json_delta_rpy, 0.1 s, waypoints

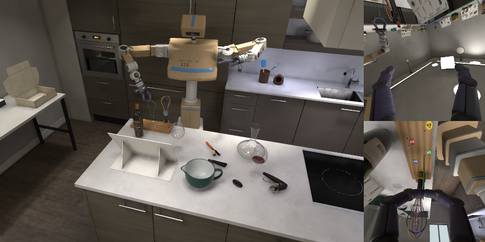R 332 -325 221, 15 48 -87, -96 28 -1, 0, tips 0 -8 130, 0 5 131. L 329 246 559, 57 -82 -7, 82 54 20, 126, tips 0 75 146, 0 -74 147. Base. Camera 2128 49 1190, -84 -5 -53, -7 100 2

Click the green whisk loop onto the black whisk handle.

{"right": {"position": {"x": -2.6, "y": 4.6, "z": 68.0}, "rotation": {"roll": 0.2, "pitch": 0.2, "yaw": -13.1}, "thumb": {"thumb_x": 0.0, "thumb_y": 5.9, "thumb_z": -3.6}, "index": {"index_x": 0.0, "index_y": -9.5, "index_z": -5.6}}, "left": {"position": {"x": -0.6, "y": -0.1, "z": 0.1}}, "base": {"forward": 0.3, "left": 0.4, "turn_left": 0.0}}
